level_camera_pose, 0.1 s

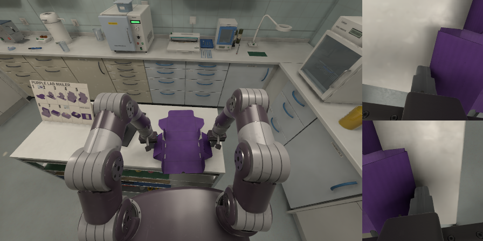R 193 744 420, -5 100 1, 100 5 3, 0. L -177 744 409, 4 100 1, 100 -4 2, 0. Base. Camera 816, 0 77 63, 100 0 0
R548686355495600501600505503000 L456686352504600501600496502000 B500500500

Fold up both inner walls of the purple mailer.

R548684355494600501600506503005 L456684352505600501600495502005
